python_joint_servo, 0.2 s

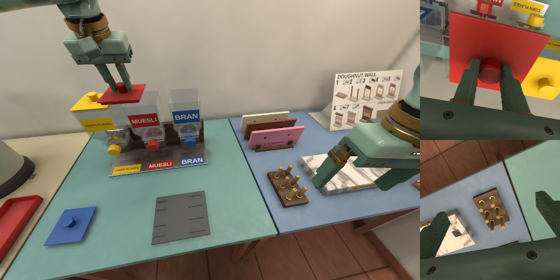R joints 122 67 -85 136 -110 126 -152, 335 -258 1062, 0 0 -100, 0 100 0, 110. L joints 135 40 -105 86 140 -113 91, 569 255 1140, 23 5 -97, -19 98 1, 27. Torso joints 267. Base. Camera 179 2 1308, 73 2 -68, 3 -100 0
right.servo_j([2.134, 1.165, -1.476, 2.379, -1.918, 2.199, -2.655])
right.gripper.move(0.110)
left.servo_j([2.348, 0.706, -1.829, 1.506, 2.450, -1.965, 1.593])
left.gripper.move(0.027)
torso.move(0.267)
base.move(0.000, 0.000, 0.000)

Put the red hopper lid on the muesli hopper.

right.servo_j([2.134, 1.165, -1.474, 2.380, -1.916, 2.198, -2.653])
left.servo_j([2.260, 0.587, -1.800, 1.292, 2.388, -1.934, 1.490])
left.gripper.move(0.021)
